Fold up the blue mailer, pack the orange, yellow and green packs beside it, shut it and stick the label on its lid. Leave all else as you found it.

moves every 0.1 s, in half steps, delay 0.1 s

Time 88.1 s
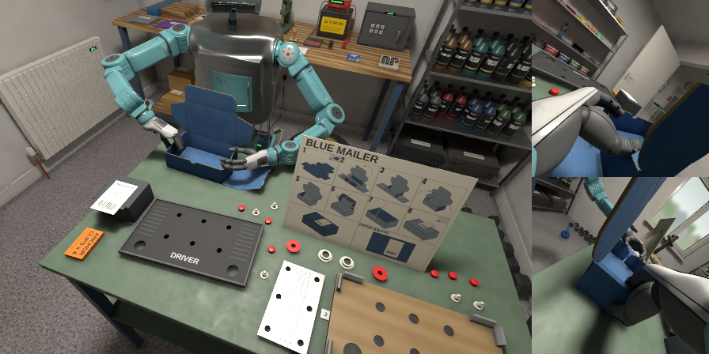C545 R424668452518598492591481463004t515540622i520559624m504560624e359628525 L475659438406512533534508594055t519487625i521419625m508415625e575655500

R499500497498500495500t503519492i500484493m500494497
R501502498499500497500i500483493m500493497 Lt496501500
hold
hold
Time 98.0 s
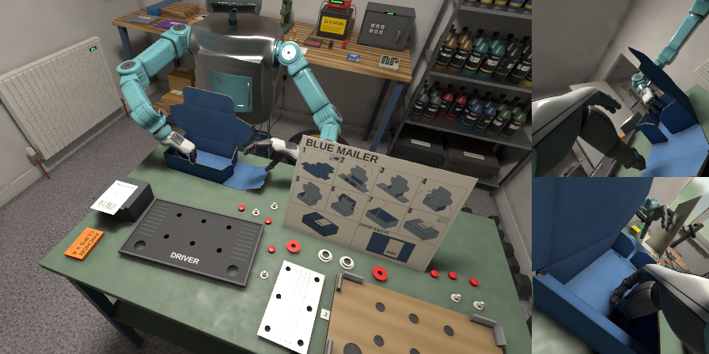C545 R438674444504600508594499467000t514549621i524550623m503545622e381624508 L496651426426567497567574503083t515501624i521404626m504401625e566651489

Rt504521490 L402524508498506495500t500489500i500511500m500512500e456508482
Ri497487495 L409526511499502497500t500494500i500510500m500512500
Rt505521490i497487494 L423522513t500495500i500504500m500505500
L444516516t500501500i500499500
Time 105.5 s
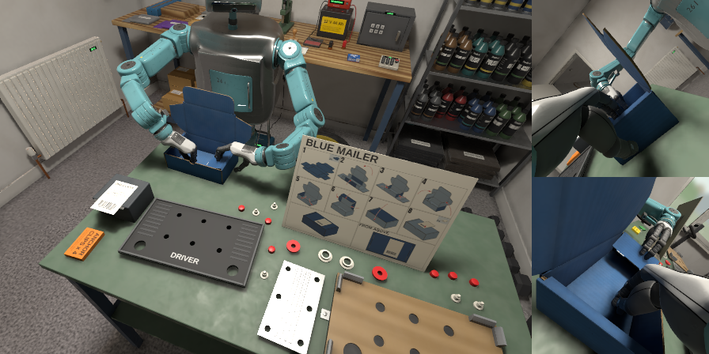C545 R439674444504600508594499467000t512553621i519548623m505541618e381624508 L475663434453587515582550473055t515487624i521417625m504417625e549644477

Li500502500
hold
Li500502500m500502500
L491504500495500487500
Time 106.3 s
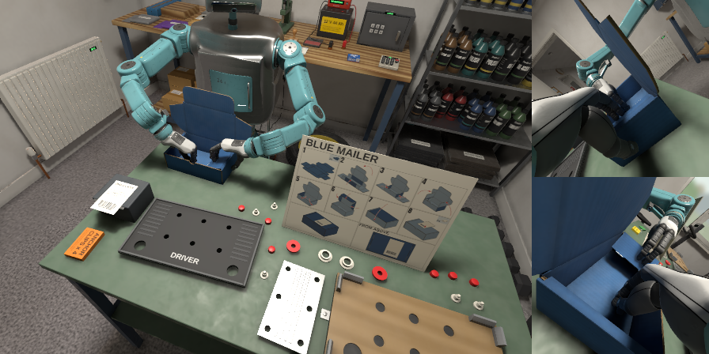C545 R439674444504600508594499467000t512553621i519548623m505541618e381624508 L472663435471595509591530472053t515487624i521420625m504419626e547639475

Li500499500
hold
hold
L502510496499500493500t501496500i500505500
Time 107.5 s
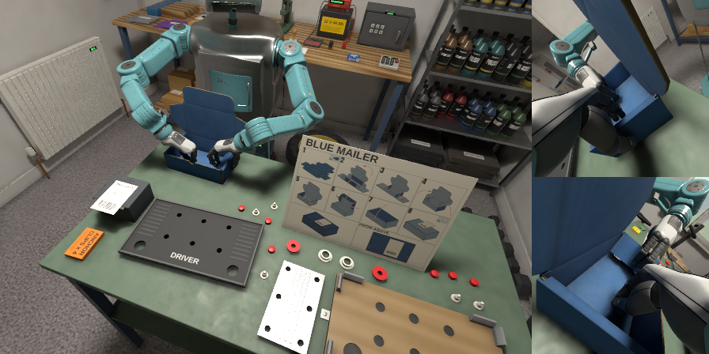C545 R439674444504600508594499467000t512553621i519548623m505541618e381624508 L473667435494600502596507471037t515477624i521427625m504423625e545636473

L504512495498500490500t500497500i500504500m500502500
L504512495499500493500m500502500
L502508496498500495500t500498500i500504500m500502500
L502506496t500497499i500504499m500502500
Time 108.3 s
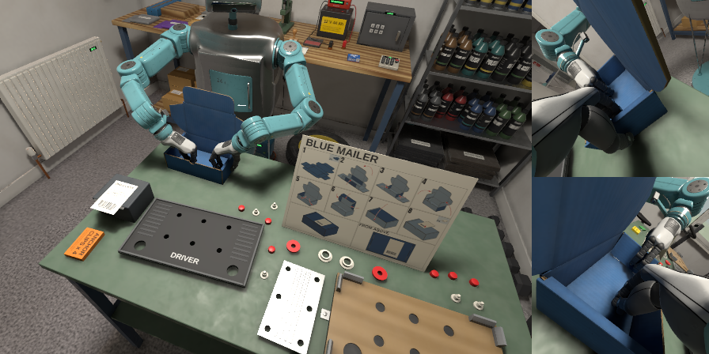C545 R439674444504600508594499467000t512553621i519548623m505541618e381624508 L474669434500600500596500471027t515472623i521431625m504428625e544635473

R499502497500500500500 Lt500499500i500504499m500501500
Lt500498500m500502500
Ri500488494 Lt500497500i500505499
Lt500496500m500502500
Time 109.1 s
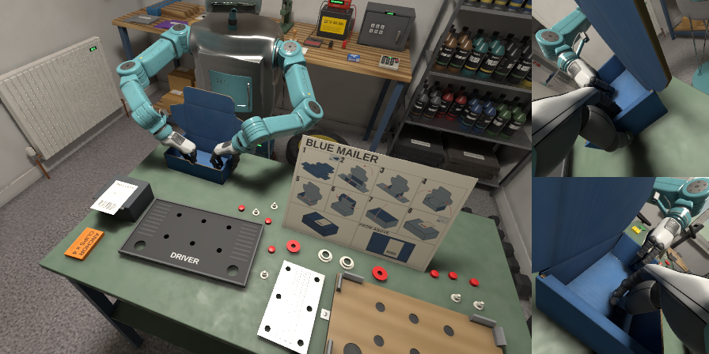C545 R439674444504600508594499467000t515555620i524545622m505542620e381625508 L474669434500600500596500471020t515469623i521435625m504432625e545635473

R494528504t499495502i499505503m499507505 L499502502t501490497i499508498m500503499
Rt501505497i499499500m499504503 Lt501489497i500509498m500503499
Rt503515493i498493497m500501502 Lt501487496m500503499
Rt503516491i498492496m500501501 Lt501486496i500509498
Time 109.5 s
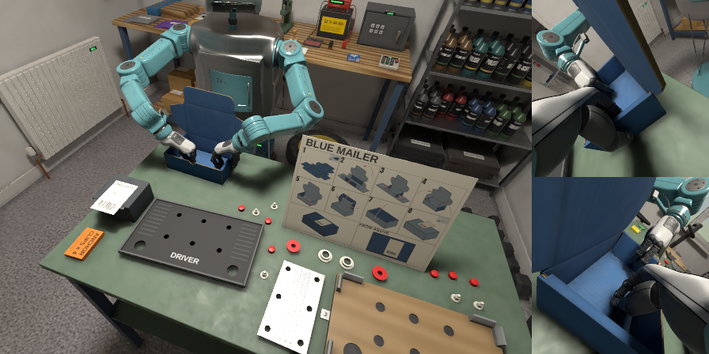C545 R438674444504600507594499466000t514554620i522545622m505541620e380625508 L474668435500600500596500471018t515469623i521436625m504434624e545635473

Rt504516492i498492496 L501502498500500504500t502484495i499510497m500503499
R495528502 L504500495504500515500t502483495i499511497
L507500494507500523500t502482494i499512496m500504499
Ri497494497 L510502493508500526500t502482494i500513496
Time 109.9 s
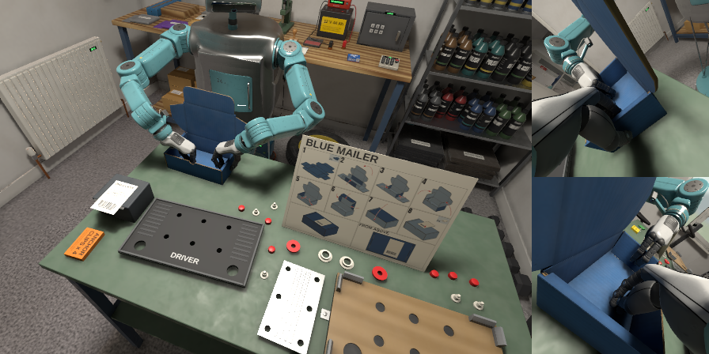C545 R438674444504600507594499466000t515557619i523544621m505542620e380625508 L475668434491600502595510471016t515467623i521437625m504435624e547637474

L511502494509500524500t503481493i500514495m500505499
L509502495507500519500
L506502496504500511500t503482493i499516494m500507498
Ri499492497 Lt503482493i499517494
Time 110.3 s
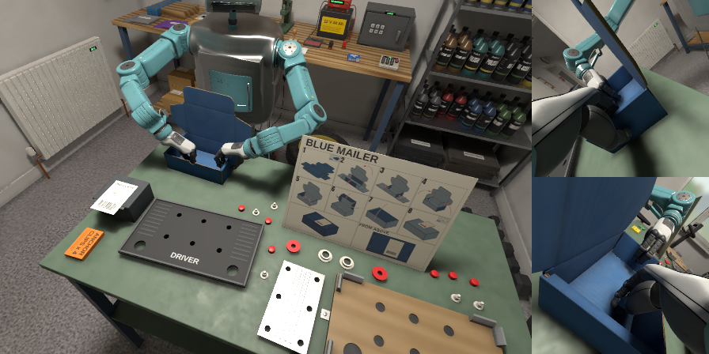C545 R438674445504600508594499466000t513557619i520545621m505541619e380625509 L476668434477597507593524472013t515464622i521437625m504435625e549640476

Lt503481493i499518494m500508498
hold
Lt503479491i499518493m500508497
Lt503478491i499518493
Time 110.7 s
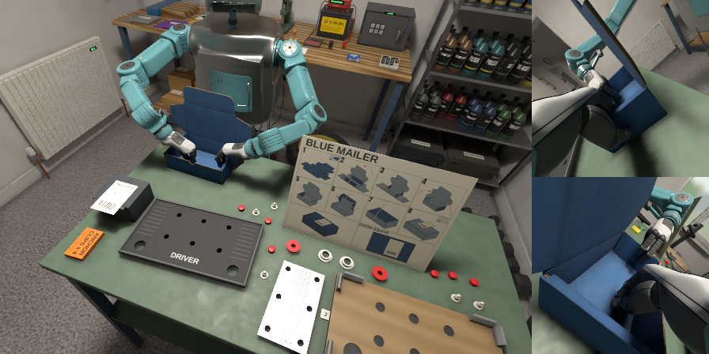C545 R439674445504600508594499467000t513557619i520544621m505541619e380625508 L476668434477597507593524472008t515462622i520440625m504438624e550640476

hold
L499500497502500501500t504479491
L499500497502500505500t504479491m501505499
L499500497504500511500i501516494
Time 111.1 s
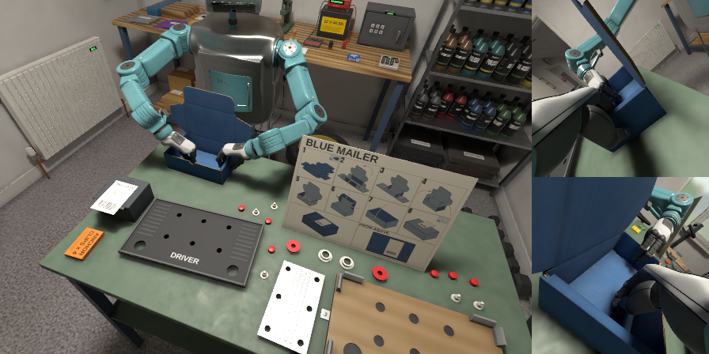C545 R439674445504600508594499467000t513557619i520544621m505541619e380625508 L476668434476597507593525472004t515461622i519442624m504440623e550641476

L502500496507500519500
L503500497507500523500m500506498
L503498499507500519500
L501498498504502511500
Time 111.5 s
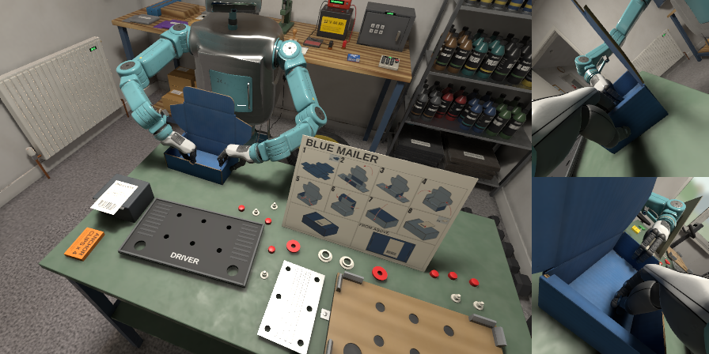C545 R439674445504600508594499467000t513557619i520544621m505541619e380625508 L477668434463592511589538474004t516461622i523442625m504440625e551644478

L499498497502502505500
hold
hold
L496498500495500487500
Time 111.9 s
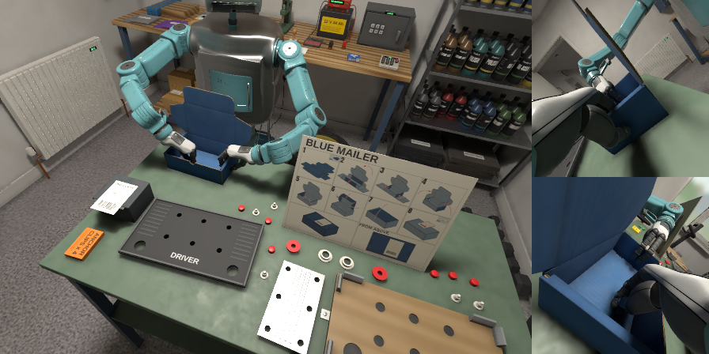C545 R439674445504600508594499467000t513557619i520544621m505541619e380625508 L476668434462592512588540474004t516461622i523442625m504440625e550644478

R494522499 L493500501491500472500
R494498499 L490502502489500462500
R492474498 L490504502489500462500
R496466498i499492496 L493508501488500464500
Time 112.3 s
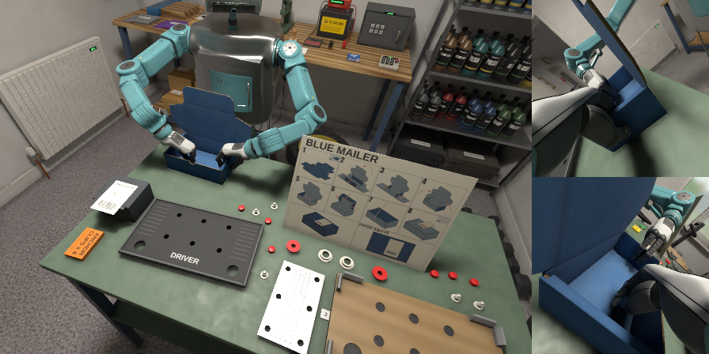C545 R437672444503600509594500466000t513557619i520545622m505540619e379624508 L476668434484599505595516472004t516461622i523443625m504441624e549639475

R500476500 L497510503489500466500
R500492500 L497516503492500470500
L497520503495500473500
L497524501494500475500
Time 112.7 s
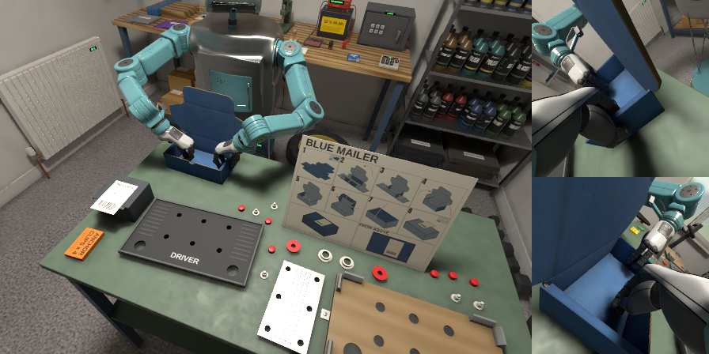C545 R437669445503600508594500466000t512556619i519544621m505540619e379622508 L475668434505600498596494472004t516461623i523444624m504441624e544635472

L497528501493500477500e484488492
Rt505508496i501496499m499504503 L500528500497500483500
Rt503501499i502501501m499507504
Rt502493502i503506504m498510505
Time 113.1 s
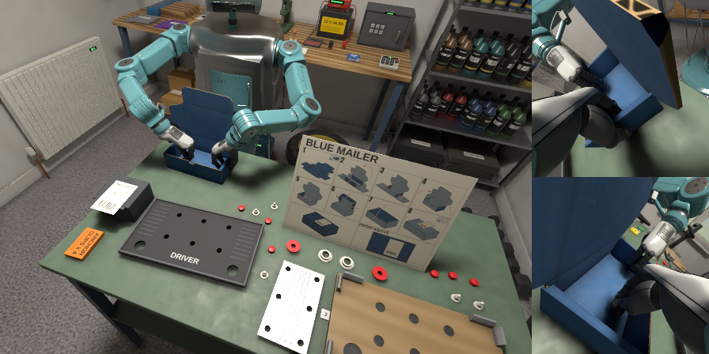C545 R437669445503600508594500466000t513557619i521546622m505540619e379622508 L475669434516599495595484472004t516463623i523445624m504442623e542632471

Rt500491503i502506504m498510505
R501494498t499490502i502505502m498509504 L504524500t502482493i498510496m500503499
R499460497t499486503i502507503m497513506 L504522500502500501500t501494498i499503499m500501500
R494424499t498477503i503513503m496521506e491456500 L504520500t500501500i500499500m500499500
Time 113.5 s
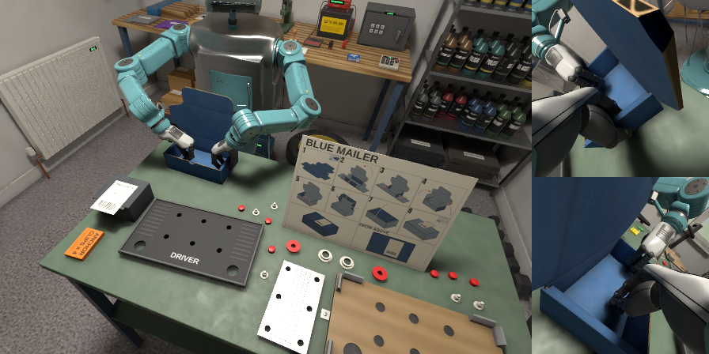C545 R437666445503600508594500466000t514555618i523548625m505541618e379621508 L475669434515599495595484472005t516463623i522445624m504442623e542632471

R479420512495500496500t498475503i504517504m497526506e466458515 L503514499503500503500t500501500i501499500
R462440529492502490500t497474504i503518504m497527507 L503506499502500505500t500501500i501498500m500498500
R440470545486502483500t496472505i503516504 L502500501502500505500t500502500i500498500m500497500
R425496553481500478500t498485501i500510501m500510502 L500496500502500505500t500506500i500494500m500493500
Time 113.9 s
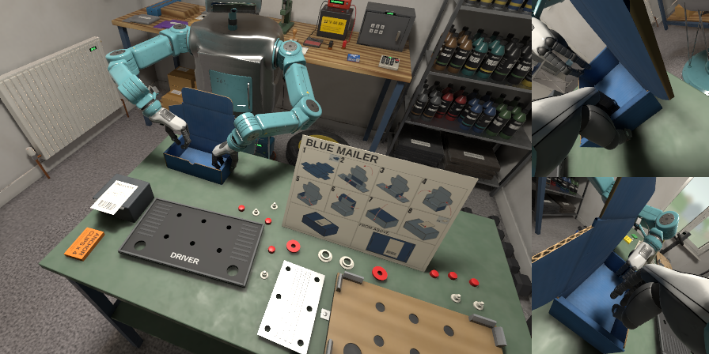C545 R430653450510599502594491466020t512531621i526566629m502567624e367617516 L475670434512599497595487472009t515465623i523442624m504440623e543633472

R434512547484500482500t500493501i499507500 L500478500502500510500t500509501i500490501m500491501
R457516531490500489500t501497502i498504500m501501501 L503458499504500515500i499491501m500494502
R483512514t502499502i498502499 L505434498507500523500t500505501
R494506504i497500499 L508422497509502528500m500499501
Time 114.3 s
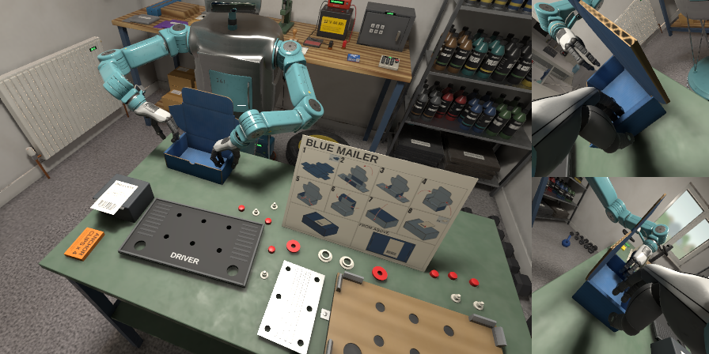C545 R420655457519598493592480467032t512524622i525572629m502570625e356622528 L475662434501600499596499471027t515474624i522432625m504432625e545632472

Rm501500500 L522446499511504529500i499499500
Rt501501501i498498498m501500500 L535480501510508527500
Ri499497498 L533500500507508519500
Rt501500501 L520502500504506511500
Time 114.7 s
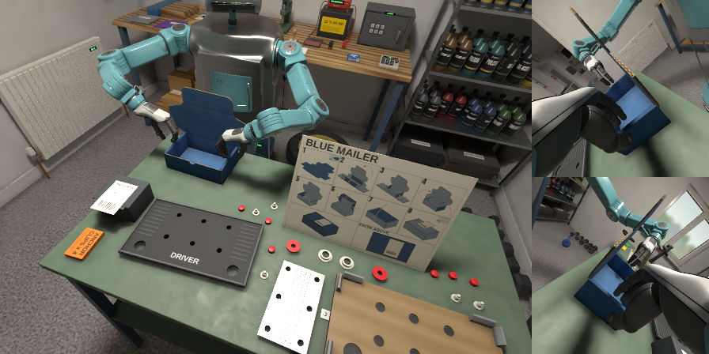C545 R420655456519598493592480467030t513525623i522570627m503570625e356622528 L480654435482598506593519468028t515475624i521431625m504432625e551633474

Rt502500501i499499499m501499500 L506504501502502505500
L502502501
hold
hold
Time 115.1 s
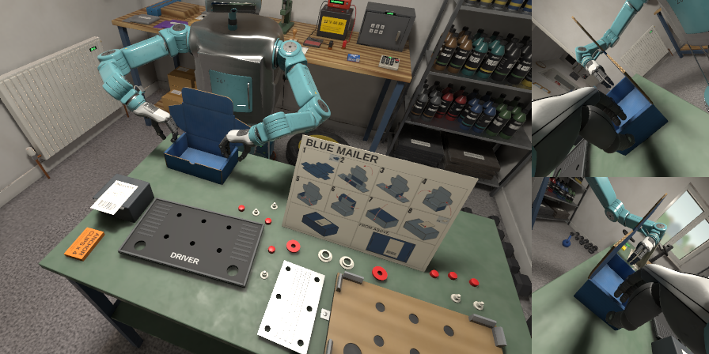C545 R420655456519598494592480467029t515525624i521568626m504569625e356622527 L481655435480598507592521467028t515475624i521431625m504432625e551634474

hold
hold
R501500503
L501500503
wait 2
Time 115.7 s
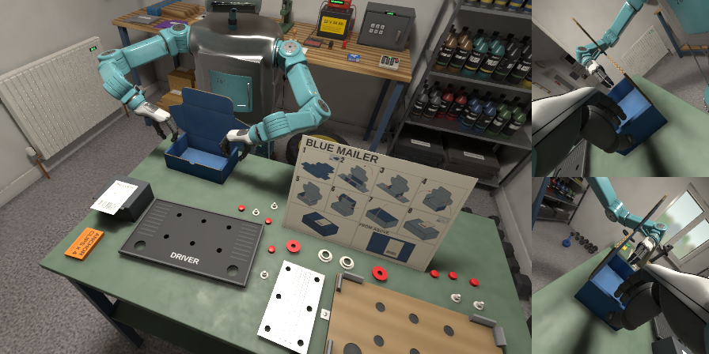C545 R420655457519598494592480467029t515525624i521568626m504569625e356622528 L481655435480598507592521467028t515475624i521431625m504432625e552634474

L500500500
hold
R500502500499500497500 L500502500
R501510498 L498512499
R499518497 L499522497501500498500
R499518497500502500500 L501528498
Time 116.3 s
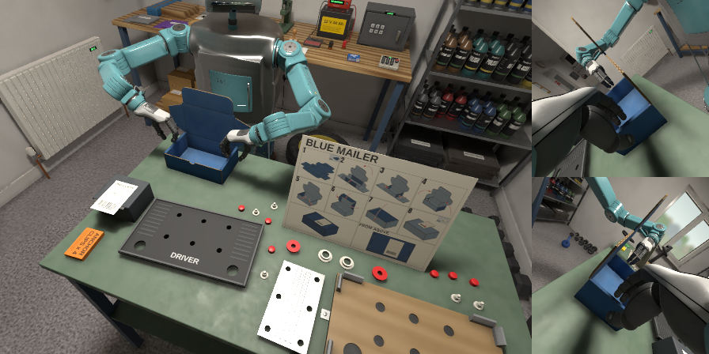C545 R420656457520598493592479467029t515525624i521568626m504569625e356624528 L481656435480598507592521467028t515475624i521431625m504432625e551635474

R498516499e497500503 L503530499
R498520499 L503542497m500499501
R498522499 L506548496m500499502
R498524499m499500501 L506544496503500495500
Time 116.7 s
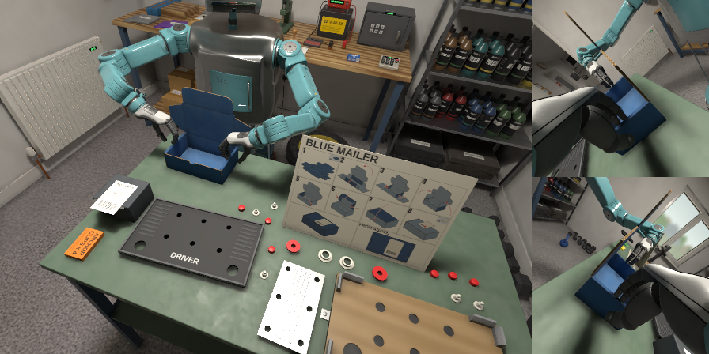C545 R420657457521597492591477466029t515525624i521569625m504569625e356624528 L480658435478597506591523467029t515475624i521431625m504431622e552636475

Li500500501m499501504
hold
Ri501500500 Li500501501
R499514497 L504532495m500501505
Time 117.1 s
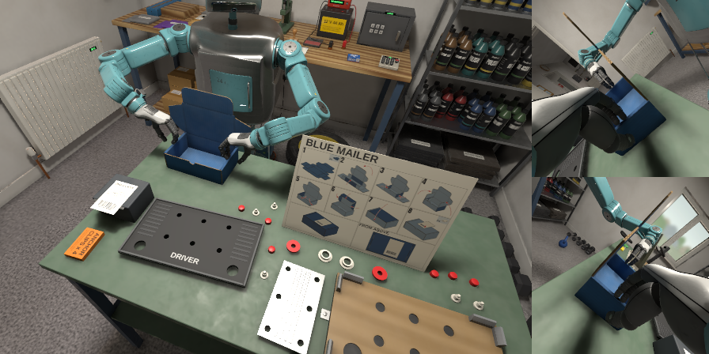C545 R420657457522597491591476467029t515525624i521569625m504569625e355624529 L481658435476597507591524466029t515475624i521430626m504431622e552637475

R501486498 L504504495i500502500m500501506
R501462498503500503500 L502480496m500500506e498474490
R503458499 L499464497501502494500
R502474501 L498460499i500500499m500500501
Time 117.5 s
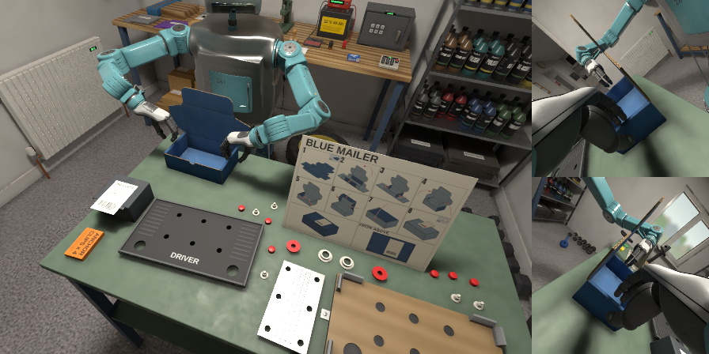C545 R420652456520598492592478466029t515525624i522569625m504569626e355621528 L481654434480598508592522466028t515475624i521432626m504431629e551633473

R502492501 L497476501m500500497
Rm501500499 Li500499500
hold
Lm500500499
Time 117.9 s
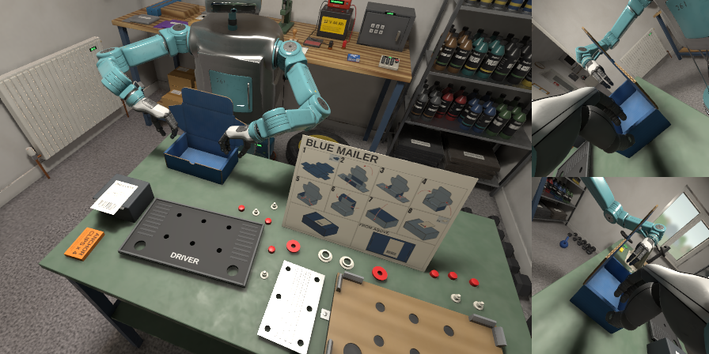C545 R421651457520598493592478466029t515525624i522569625m504569625e356620528 L481651435481598508592521466029t515475624i521431626m504431626e550631473

R500498500 L500500500
R500490500e504504502 L500492500e494498504
R499478502e512504503 L502476501e486490507
R499466502e518496504 L502464501498500499500e482474511
R499454502499502502500e520486505 L499454502e482462511
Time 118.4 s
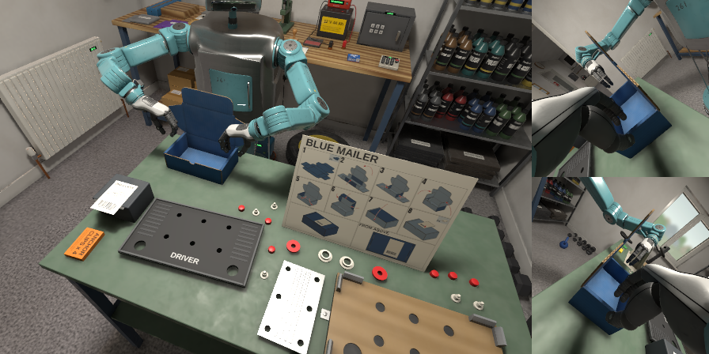C545 R421647457520598493592478466029t515525624i522569625m505569625e358620528 L481647435481598508592521466029t515475624i521431626m504431625e548629474

R502446501e522480501 L500446500e480456511
R500452500500500500500e519476502 L500452500500500500500e482458510
R500460500e518474504 L500458500e486458511
R500462500e518472504 L500462500e486456511
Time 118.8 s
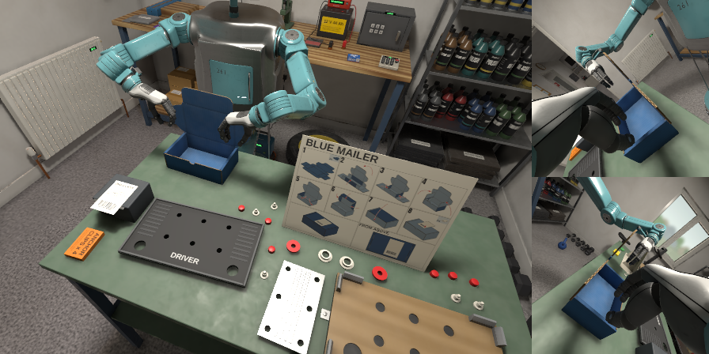C545 R421636457520598492592478466029t515525624i522569625m505569625e362615529 L481636435481598507592520466029t515475624i521431626m504431625e544619476

R500458500e518468504 L500460500e486454511
R500460500e516466503 L500460500e487454509
R500462500e516468503 L500462500e487456509
R500462500e516468503 L498462499e487454509
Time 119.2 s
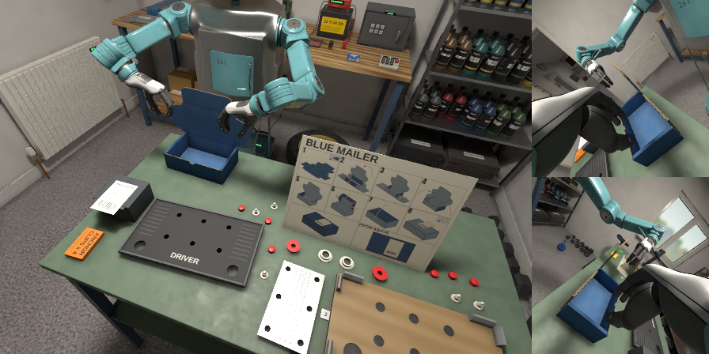C545 R421628457520598492592478466029t515525624i522569625m505569625e365608529 L481627435481598507592521466029t515475624i521431626m504431625e541609478

R501462498e516466503 L500462500e487452509
R501460498e517466501 L500458500e487452509
R500464500e516468503 L500462500e487454509
R498462499e517468501 L499462497e485452509
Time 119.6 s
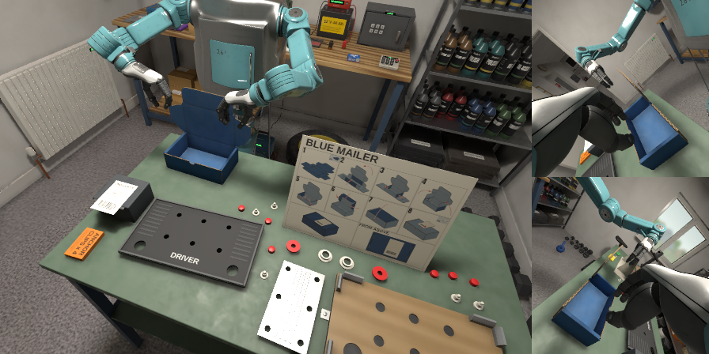C545 R421619457520598492592478466029t515525624i522569625m505569625e369601530 L481619435481598507592521466029t515475624i521431626m504431625e539599480

R498462499e519468502 L499462497e483452508
R501466498e520470500 L500466500e485454509
R500476500e521474503 L500476500e487458509
R500488500e517490501 Le489478506
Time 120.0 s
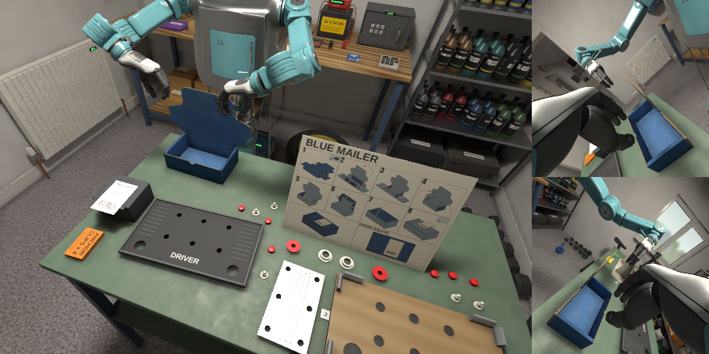C545 R421612457520598492592479466029t515525624i522569625m505569625e373595530 L481611435481598507592520466029t515475624i521431626m504431625e535589482

L500498500502500501500
R501502498503500499500 L498502499
hold
R500498500500500500500
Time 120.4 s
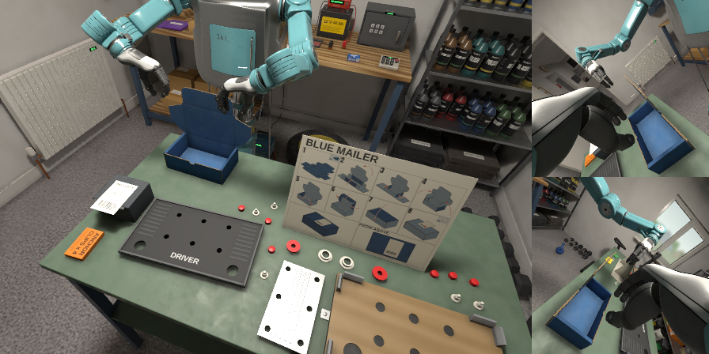C545 R421611457520598493591478466029t515525624i522569625m505569625e375595530 L481611434480598508592521466029t515475624i521431626m504431625e534589482

Rt500499500i500501500m500501500 L502498501
R481518513499500502500t500494500i500506500m500506500 L517510506501490498500t500506500i500494500m500494500
R453546531500500504500 L543524516502474496500t500512500i500489500m500488500
R433564546502500505500 L562534524503462497500t500516500i500484500m500484500
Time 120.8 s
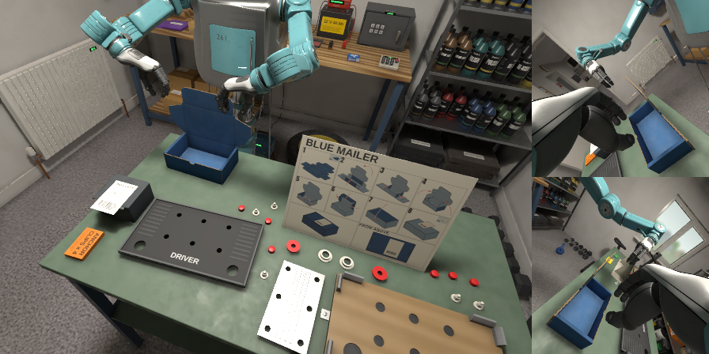C545 R418614458519598493592479466035t515522624i522572625m504572625e371597534 L483612435481598507593520471034t515478624i521428626m504428625e540595484

R426566550502500505500 L565536526503460497500t500518500i500483500m500482500
R425568547502500505500 L564536527503462497500t500514500i500487500m500487500
R425570547502500505500 L563536527503462497500
R427570548504500506500 L565536526505462498500
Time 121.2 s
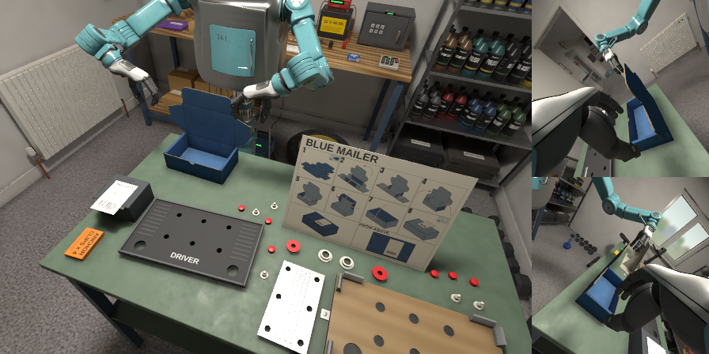C545 R402628468516599494592483466041t515519624i522575625m504575625e363603546 L497620441482598504598518499072t515497625i521409626m504409625e558609495

R429568549504498506500 L565536526505462498500
R427568548502498505500 L563536525503462497500
R427568548502500505500 L563538525504460495500
R443552538502500505500 L563536525504460495500
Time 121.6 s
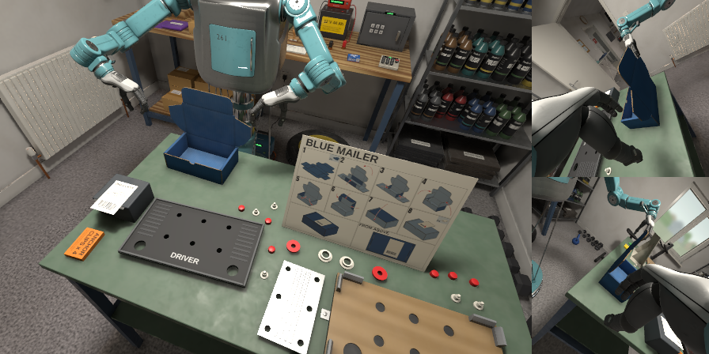C545 R386643479512599495593487466041t515519624i522575625m504575625e359607557 L511628446483598501595516528076t515499624i521408626m504408625e572616509

R471528520 L565536526503462497500
R490510507 L566538524503462497500
L564538523503462497500e538514570
L563536525504462495500e532514570
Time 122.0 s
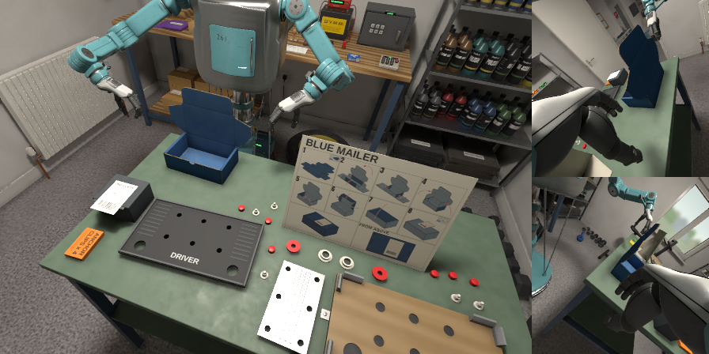C545 R380649483510599496593489466041t515519624i522575625m504575625e358607560 L525636451485599499583513555076t515499624i521408626m504408625e583619524

L563536527504462495500
L563538525504460495500
L563538525503460497500
L563538525503462497500
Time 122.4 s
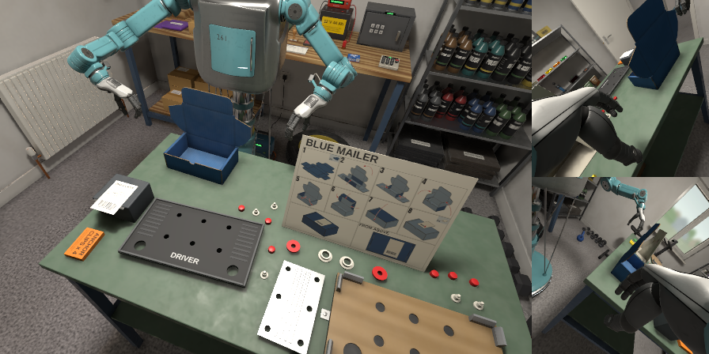C545 R380649483510599496593489466041t515519624i522575625m504575625e358607559 L538644457488599498564509576076t515499624i521408626m504408625e587621539

L563536525504462495500
L563536525504460495500
L563536525503460497500
L565538526503462497500
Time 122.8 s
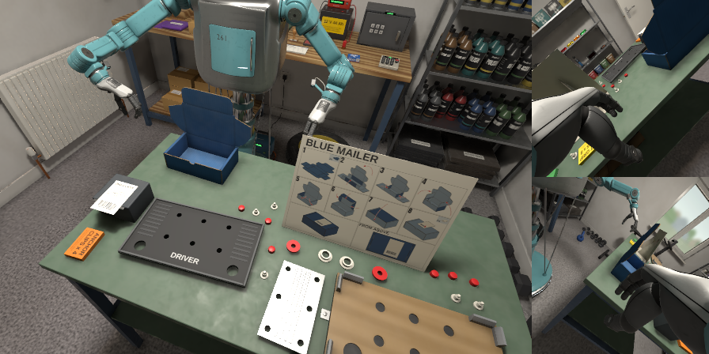C545 R380649483510599496593489466041t515519624i522575625m504575625e358607559 L552651462490599498539506592076t515499624i521408626m504408625e587624553

L563538525504462495500
L551530519504468495500
L530518512503480497500
L514508504
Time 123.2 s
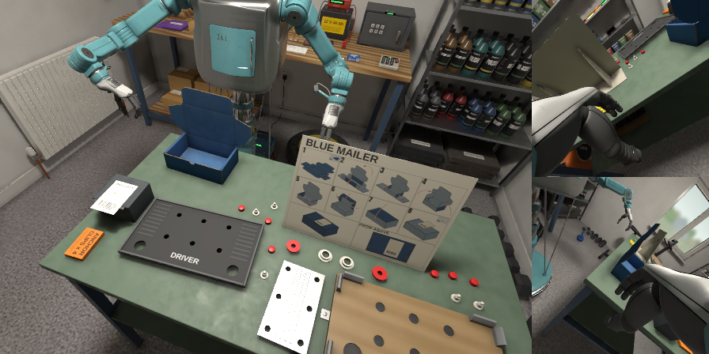C545 R380649483510599496593489466041t515519624i522575625m504575625e358607559 L564658467493600498516503599076t515499624i521408626m504408625e584626561

L504502502500498500500
hold
hold
hold
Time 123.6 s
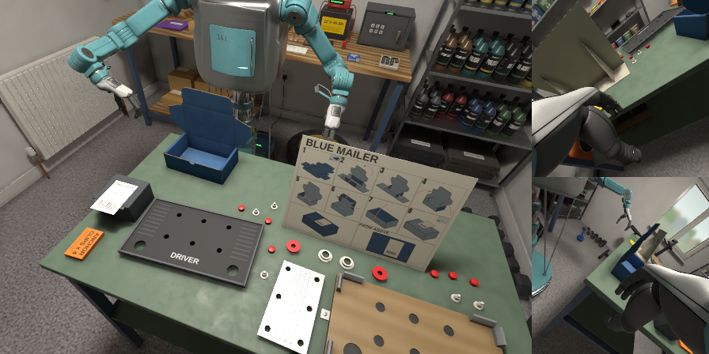C545 R380649483510599496593489466041t515519624i522575625m504575625e358607559 L565659467493600498513503599076t515499624i521408626m504408625e584626561

B502504498
B506513494
B511525488
B516536482
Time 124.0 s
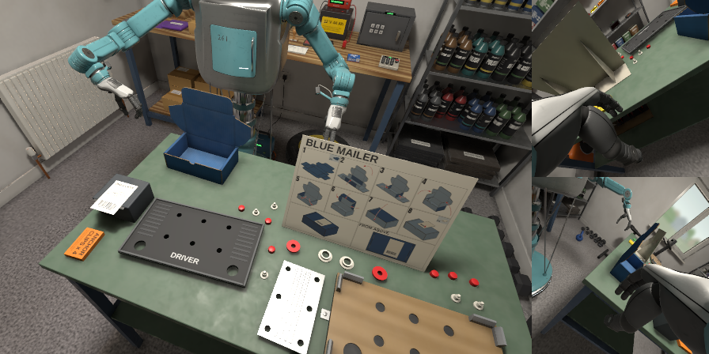C545 R383649481510599495593489464041t515519624i522575625m504575625e362607558 L567658462493600498515503599076t515499624i521408626m504408625e588626555

B521545477
B524551474
B525554472
B525554472
